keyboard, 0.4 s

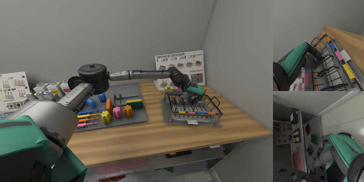R 191 699 -206, -42 9 90, 68 69 25, 96, tips 15 -12 123, 21 106 124, 4 106 125, -13 107 122, -28 104 102. L 283 368 382, 14 97 21, -99 12 11, 0, tips 15 -39 124, 23 -54 125, 7 -54 125, -10 -43 56, -22 -42 51. Base. Head 32 28. Camera 1282, -5 58 81, 100 8 0

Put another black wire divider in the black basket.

L> z7 thumb -1 10 3 index 1 -9 2 middle 1 -8 2
